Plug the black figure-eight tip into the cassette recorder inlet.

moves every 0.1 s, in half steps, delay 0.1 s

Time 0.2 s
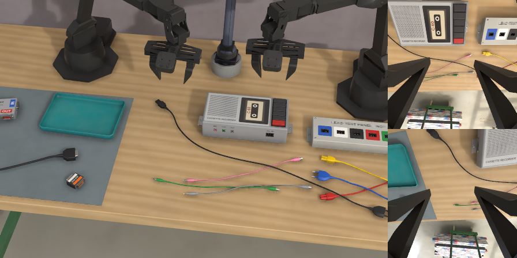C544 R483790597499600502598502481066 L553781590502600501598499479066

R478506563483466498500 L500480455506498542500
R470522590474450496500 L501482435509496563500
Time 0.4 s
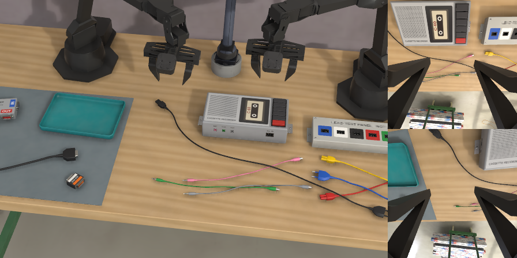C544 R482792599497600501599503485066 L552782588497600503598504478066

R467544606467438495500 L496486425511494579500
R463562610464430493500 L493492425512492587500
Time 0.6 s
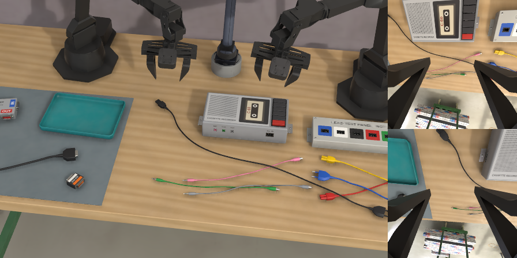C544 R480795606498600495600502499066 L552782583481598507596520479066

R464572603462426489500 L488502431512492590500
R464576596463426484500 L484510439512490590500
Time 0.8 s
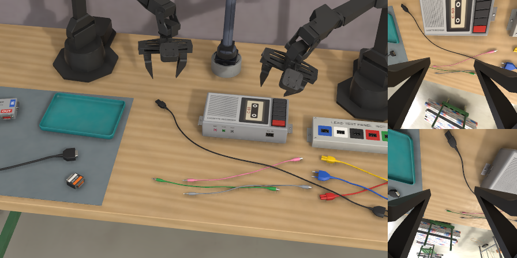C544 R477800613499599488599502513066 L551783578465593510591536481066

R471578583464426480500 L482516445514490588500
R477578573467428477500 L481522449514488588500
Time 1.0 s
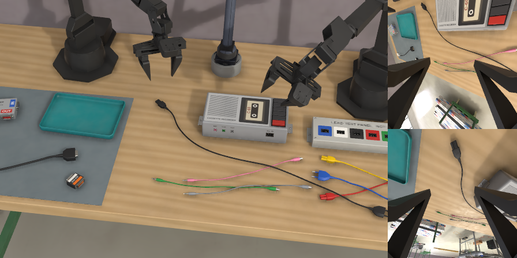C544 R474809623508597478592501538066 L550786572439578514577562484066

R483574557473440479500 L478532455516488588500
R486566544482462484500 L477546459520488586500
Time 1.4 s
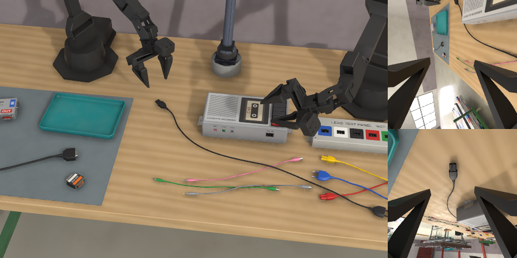C544 R470822632524593472577500564066 L546793566410541517540591491066

R500518513 L480548477517490573500
R502508507 L479540482511492554500
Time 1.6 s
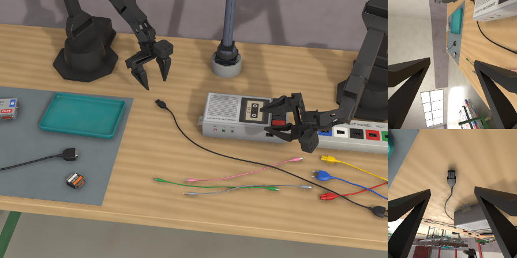C544 R469825634525592471575500566066 L544799564403519517519598496066

L482530487505494534500
L485524493
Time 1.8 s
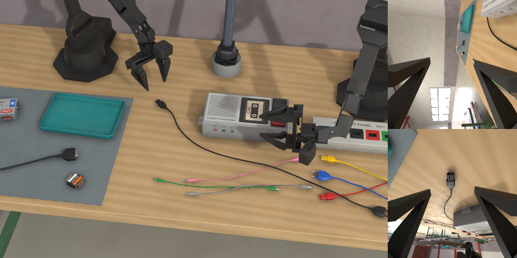C544 R469826634525592471575500566066 L543803563401505515505600500066

L487516500
hold
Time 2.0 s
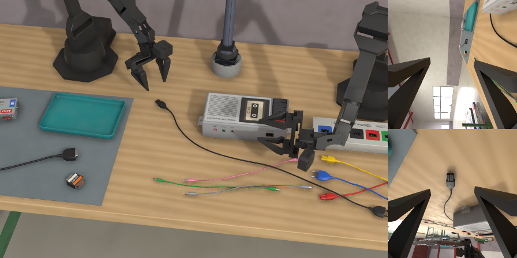C544 R469826634526592471575500566066 L542805562401501514501600501066

hold
hold
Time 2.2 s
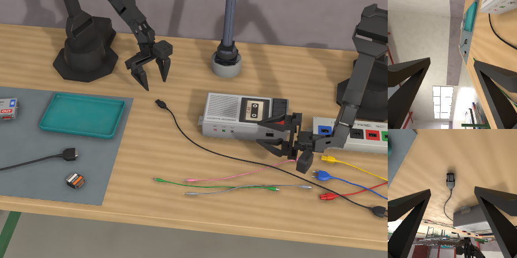C544 R469826634526592471575500566066 L542807562401501514501600501066

R505496497498500499468
R512500486498500496500
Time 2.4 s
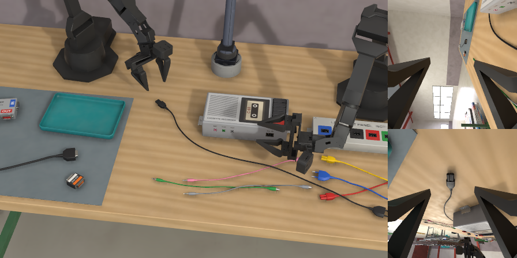C544 R469826634526592471575500566065 L542807562401501514501600501066

R515506476498502493500
R514526472499506492500
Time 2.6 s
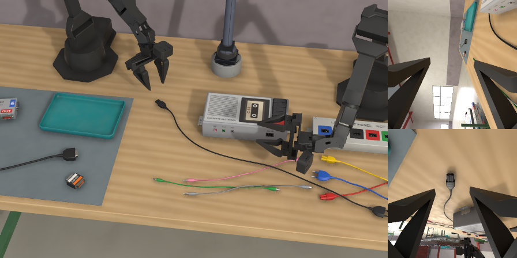C544 R469827634525592471575500566052 L542807562401501514501600501066

R508546472501508493500
R506552481
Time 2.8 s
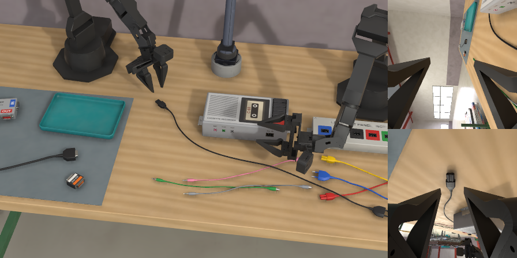C544 R471830632527592471576499565034 L542807562401501514501600501066

R501550490501506496500
R501538493
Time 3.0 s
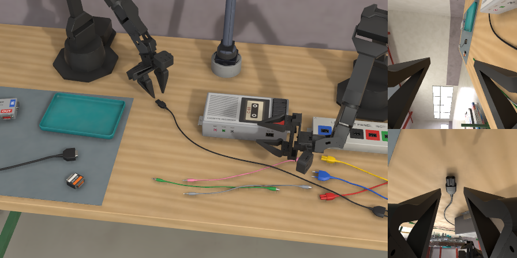C544 R471834631527592471577498564034 L542807562401501514501600501066

R502526494
R501518496
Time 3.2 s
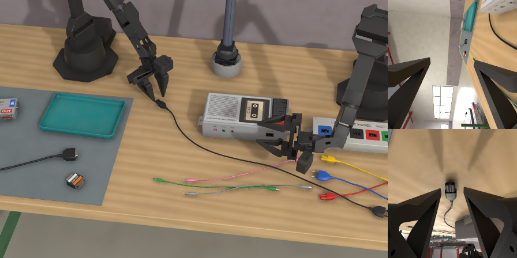C544 R471838631528592471577497563034 L542807562401501514501600501066

R501512496
hold
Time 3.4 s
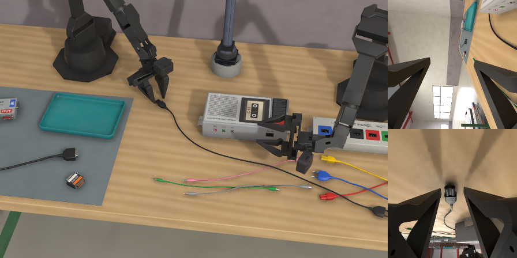C544 R471839631528592471577497563034 L542807562401501514501600501066

hold
hold
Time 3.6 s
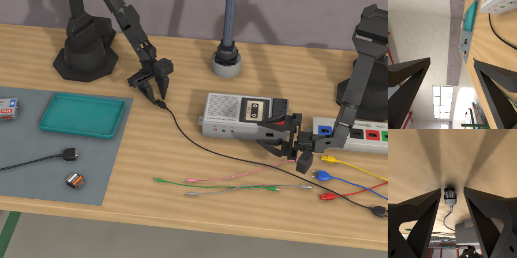C544 R471840631528592471577497563034 L542807562401501514501600501066

R501498496500502497466
hold
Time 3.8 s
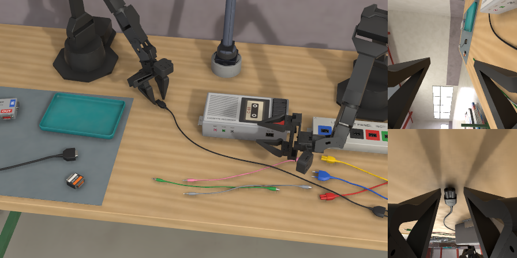C544 R471840631528592471577497563034 L542807562401501514501600501066

hold
R500496497498500499500
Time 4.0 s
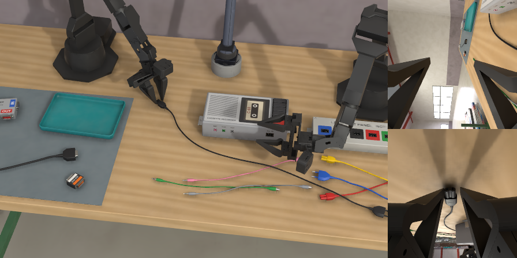C544 R471840630528592471578496562019 L542807562401501514501600501066

hold
hold
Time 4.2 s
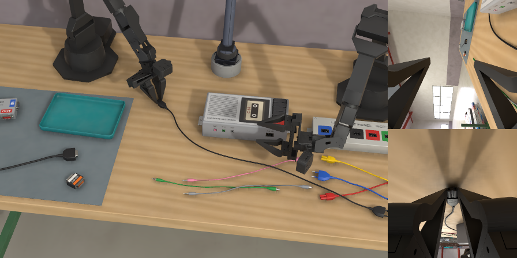C544 R470840630528591471578496562014 L542807562401501514501600501066

R504492501
R508468497
R515438489497498497500
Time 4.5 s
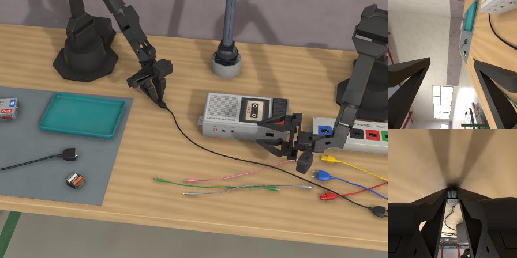C544 R470840630528592471578496562014 L542807562401501514501600501066

R537394469
R559364448495500488500
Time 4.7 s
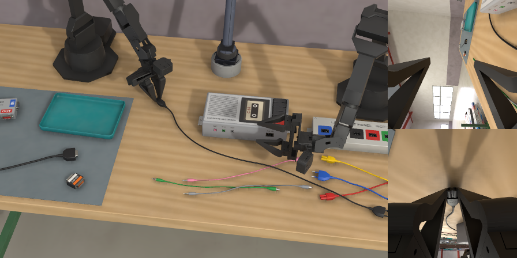C544 R470837630526592472578497563014 L542807562401501514501600501066

R575368435508504470500
R580388426522510447500
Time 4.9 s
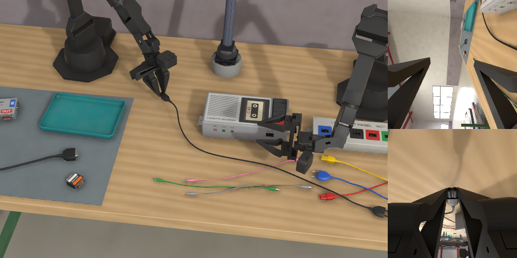C544 R475828627528592472577496564014 L542807562401501514501600501066

R583410419535514429500
R589430413544520422500
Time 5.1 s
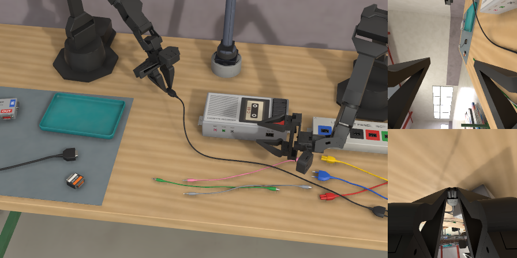C544 R481820622539589478576482563014 L542807562401501514501600501066

R601438405547520419500
R610442397546520416500
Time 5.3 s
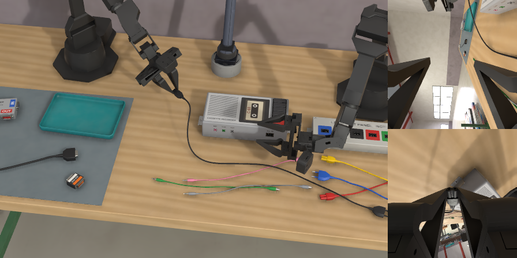C544 R487817616555582487572460556014 L542807562401501514501600501066

R616446387545520414500
R622450378543518416500
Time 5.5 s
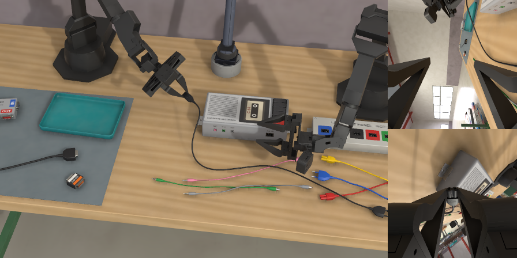C544 R495814608571570494564439546014 L542807562401501514501600501066

R622456371544518419500
R622462371540516423500
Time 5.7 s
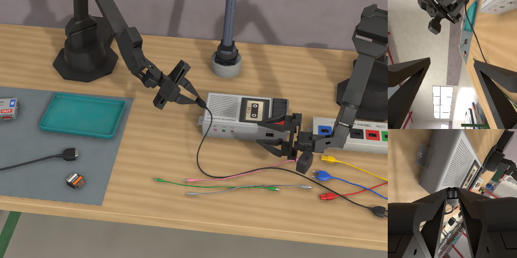C544 R505812599585553499551421534014 L542807562401501514501600502066

R621468369537514426500
R618470375533512431500
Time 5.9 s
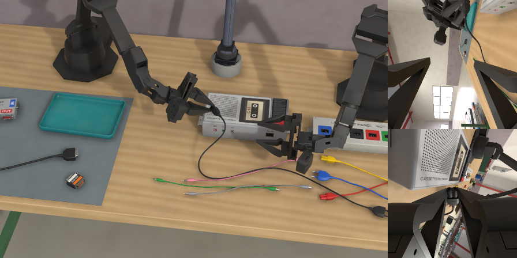C544 R514811590593536500535409521014 L542807562401501514501600502066

R605472390530510441500
R592474415523506451500
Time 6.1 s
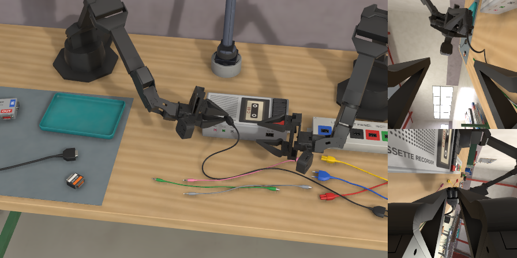C544 R523811580598519499519402511014 L542807562401501514501600502066

R574474442516502463500
R555472461508502472500
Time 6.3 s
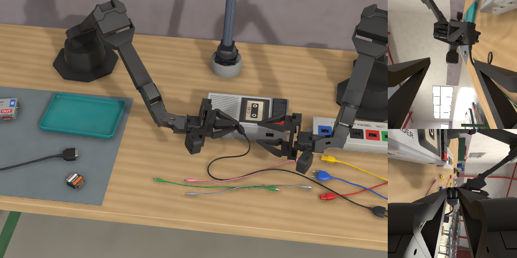C544 R530812573600508498508400503014 L542807562401501514501600502066

R534470476
hold
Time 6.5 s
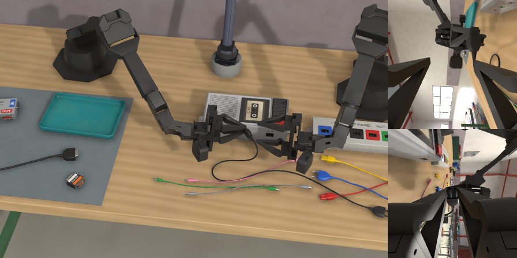C544 R534812570600502498502400499014 L542807562401501514501600502066

hold
R508468497498500493500
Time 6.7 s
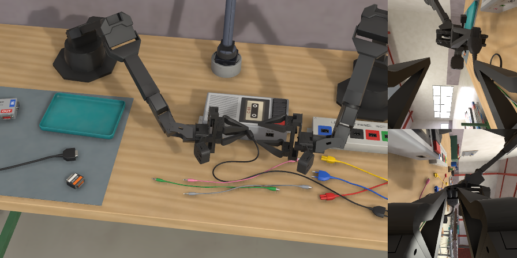C544 R534812569600501497501400499014 L542807561401501513501600501066

hold
hold
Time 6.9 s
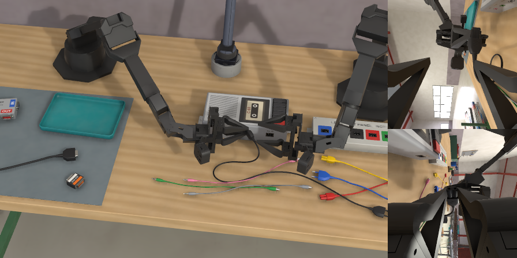C544 R534812569600501497501400499014 L542807561401501513501600501066

hold
hold
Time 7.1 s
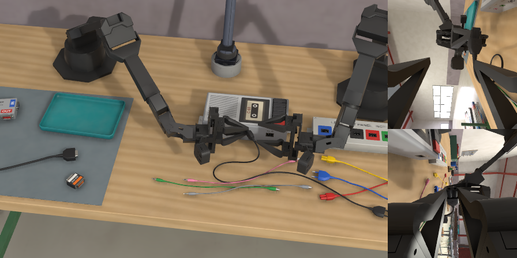C544 R534812569600501497501400498014 L542807561401501513501600501066

hold
hold
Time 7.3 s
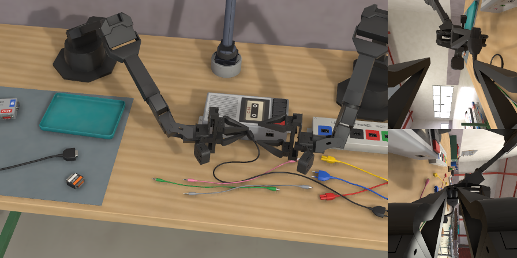C544 R534812569600501497500400498014 L542807561401501513501600501066

hold
hold
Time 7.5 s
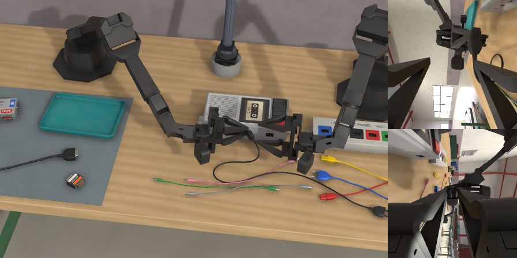C544 R534812569600501497500400498014 L542807561401501513501600501066

hold
hold
hold
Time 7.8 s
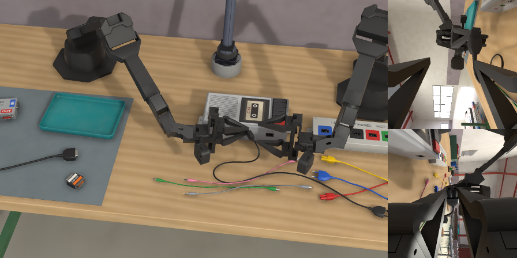C544 R534812569600500497500400498014 L542807561401501513501600501066

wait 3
L492496509497502503470
L494508513499500504500
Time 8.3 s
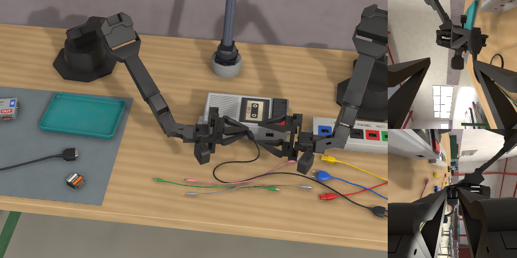C544 R534812569600500497500400498014 L542807561401501513501600501066

L489524522
L485534529500500506500
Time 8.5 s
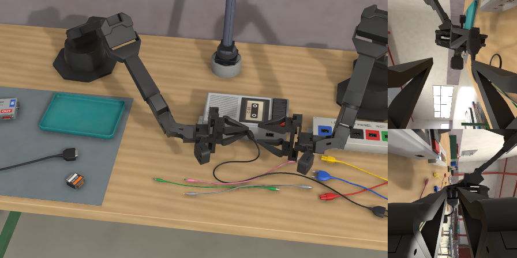C544 R534812569600500497500400498014 L542808562401501513501600501053

L479536530503500505500
L474532536503504505500
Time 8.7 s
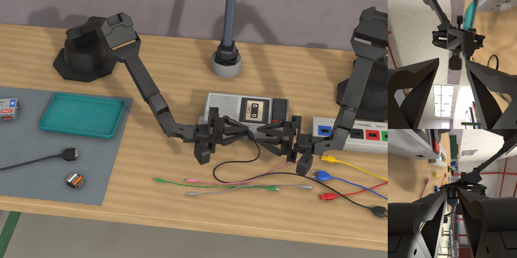C544 R534812569600500497500400498014 L542811563401500512500600501036

L469526536502506504500
L466518537
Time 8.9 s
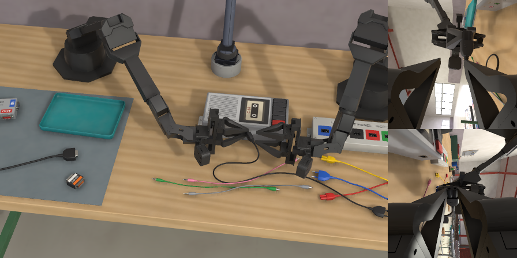C544 R534814569600502497501400497015 L541813563401497510497600502035

L468504528
L479492506496502505500
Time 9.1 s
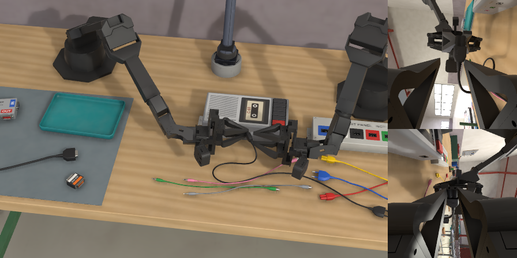C544 R534814569600501497501400497014 L540815565401497511498600503036

L487488494
R507454498
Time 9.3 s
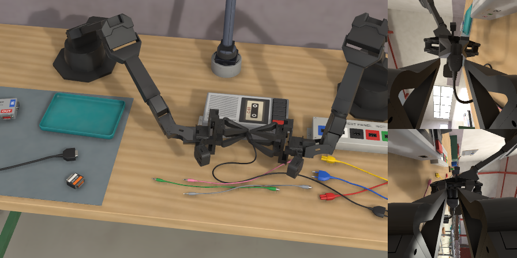C544 R534814569600501497501400497014 L537817568401498513498600504036

L491484495
hold
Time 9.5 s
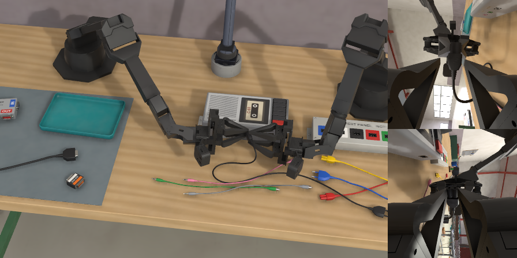C544 R534814569600501497501400497014 L537817567401497513498600504036

hold
L493484496496500505464
hold
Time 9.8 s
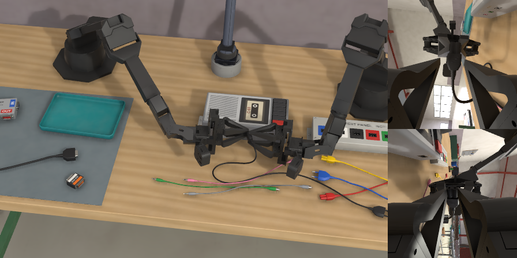C544 R535814569600501497501400497014 L537817567401497513498600504036

hold
hold
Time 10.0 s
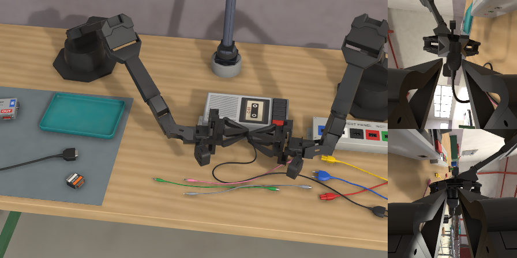C544 R535813569600501497501400497014 L537817567401497513498600504024

hold
hold
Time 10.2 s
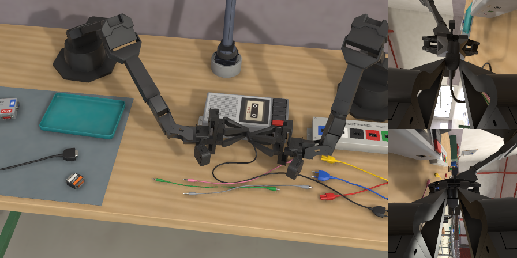C544 R535813569600500497500400497015 L537817567401497512498600504019

hold
hold
R506458500494500495518
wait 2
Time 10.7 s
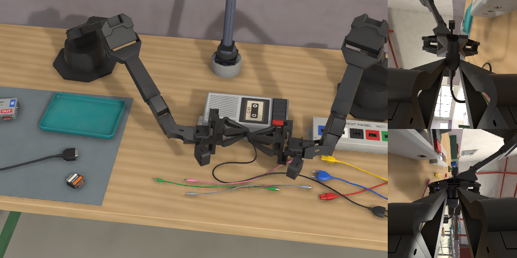C544 R535813569600500497500400497016 L537817567401497512498600504019

hold
hold
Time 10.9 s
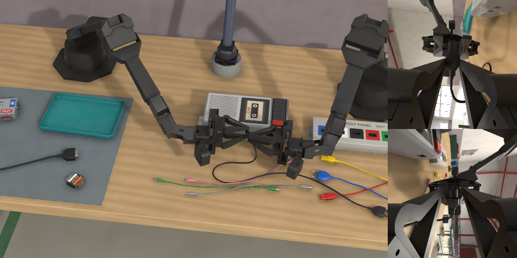C544 R535813569600501497500400497030 L537817567401497512498600504019

hold
R493452499
R471444496492500493500
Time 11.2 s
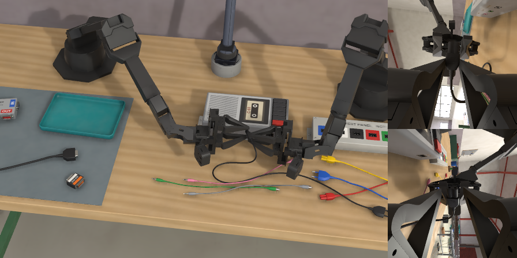C544 R535813569600501497501400497033 L537817567401497512498600504019

R442434497 L494482498496502499500
R409420492 L498482496496506486500
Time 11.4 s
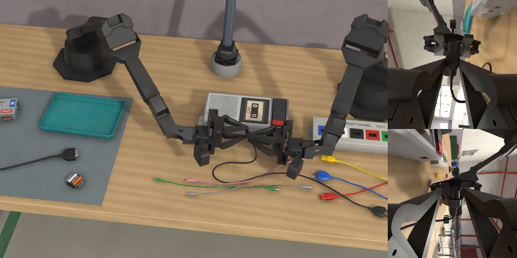C544 R534814569600501498501400496033 L537817567401497512498600504019

R386414488 L504480495499512467500
R376412491 L511470491499516449500
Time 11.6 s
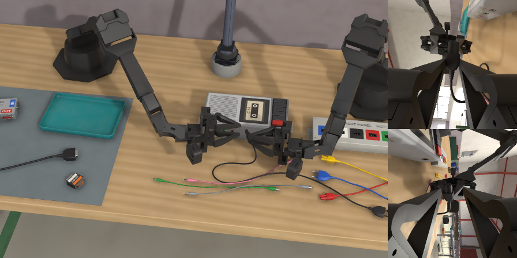C544 R527811570600500498500400497033 L537819568401503515504600506019

R388416495 L516466487497518436500
R411420502 L519468487493520428500
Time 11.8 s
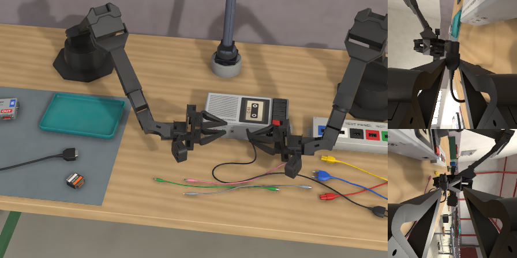C544 R519809569600500497500400496033 L537819568403513519515599508019

R441430504 L519474493493522425500
R468442507493500496500 L517482496494524424500
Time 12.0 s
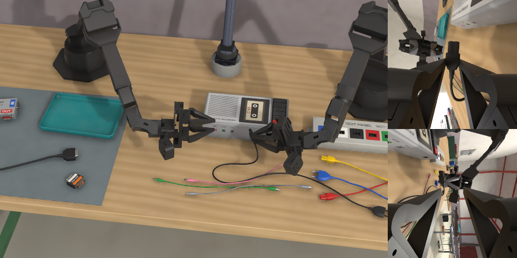C544 R509805568600500496500400497033 L540819568411537527540591510019

L513490503494528424500
R495454503 L512494505496528422500
